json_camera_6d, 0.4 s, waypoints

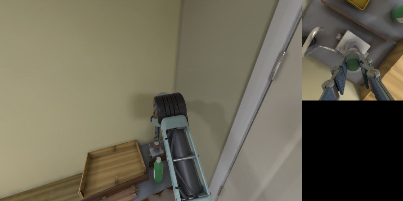R 48 277 782, 0 92 38, -33 36 -87, 27. Base. Camera 741, 0 -92 -38
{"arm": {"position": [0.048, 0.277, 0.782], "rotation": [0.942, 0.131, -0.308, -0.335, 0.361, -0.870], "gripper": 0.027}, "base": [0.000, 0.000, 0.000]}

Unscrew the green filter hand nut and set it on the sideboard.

{"arm": {"position": [0.047, 0.277, 0.781], "rotation": [0.862, -0.194, 0.468, 0.507, 0.332, -0.796], "gripper": 0.018}, "base": [0.000, 0.000, 0.000]}
